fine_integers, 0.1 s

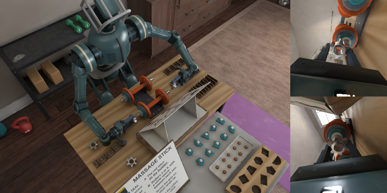R 440 -180 75, 0 100 -2, -9 -2 -100, 52. L 441 188 111, 0 -100 0, 8 0 -100, 52. Base. Camera 1030 -568 1216, -46 39 -79, 67 74 -3
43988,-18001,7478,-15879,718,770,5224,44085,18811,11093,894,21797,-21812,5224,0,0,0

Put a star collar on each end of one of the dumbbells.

43946,-18035,7592,-15873,705,765,4273,43986,17675,8095,876,21804,-21780,4270,2,-23,0
